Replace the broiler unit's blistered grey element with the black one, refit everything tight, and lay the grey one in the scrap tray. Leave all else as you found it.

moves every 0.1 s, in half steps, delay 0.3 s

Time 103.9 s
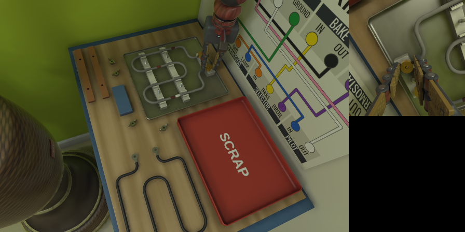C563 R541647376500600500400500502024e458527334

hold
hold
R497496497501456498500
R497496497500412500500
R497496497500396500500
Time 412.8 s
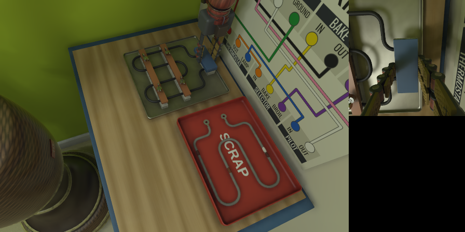C563 R538646384501600500593499538041e455527338

hold
hold
R499488497
R499464497
R499440496502500501540
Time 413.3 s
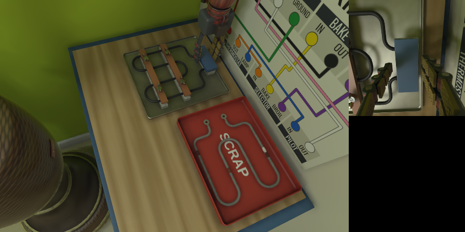C563 R538646384501600500593499538056e455527338

R496430494502500501540
R486424491500500500540
R472412484500500500540
R458412475500500500540
R444434467499500502540
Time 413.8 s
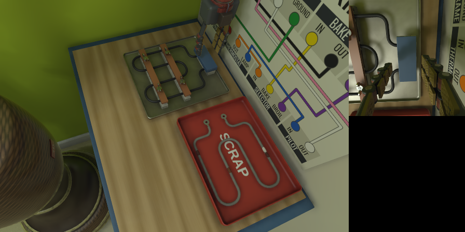C563 R538634384501600501593499538059e453522336

R440462466
R454482473
R473494482
R488498492
R495498496
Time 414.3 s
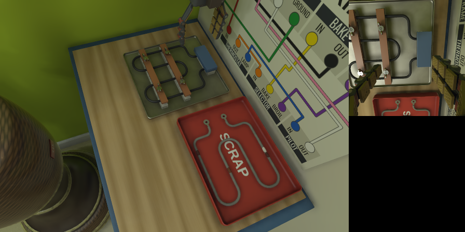C563 R524617377501600501592499538104e440504329

R497496497500500500500
hold
hold
hold
hold
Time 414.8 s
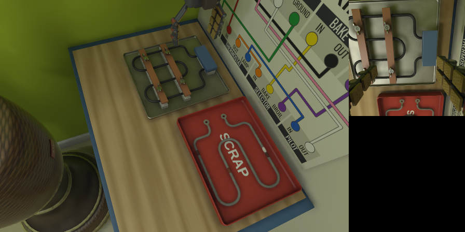C563 R523617376500600500592500538109e439503328

hold
hold
hold
hold
hold
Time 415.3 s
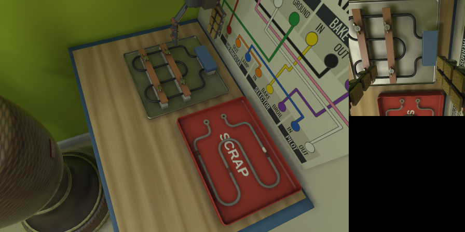C563 R523617376500600500592500538109e439503328

hold
hold
hold
hold
hold
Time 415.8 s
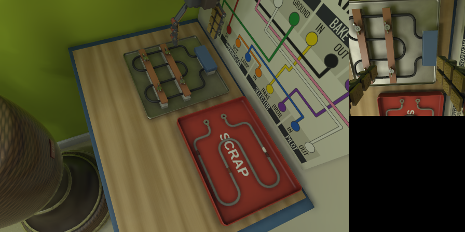C563 R523617376500600500592500538109e439503328

done
